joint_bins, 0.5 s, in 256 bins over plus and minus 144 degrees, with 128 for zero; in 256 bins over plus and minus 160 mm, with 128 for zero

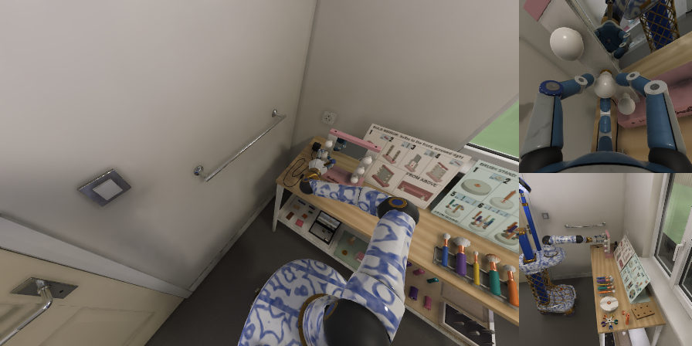R joints 24 88 61 95 0 -78 95, 754 112 158, 98 -15 -10, -15 -38 -91, 38, tips 0 -28 146, 24 12 146, -22 13 146. Torso joints 565. Base. Head 22 50. Camera 12 180 805, 60 24 -77, 38 -93 0

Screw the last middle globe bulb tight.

122 121 121 126 138 126 107 75 128 127 128 128 129 128 127 129 128 128 128 128 128 128 128
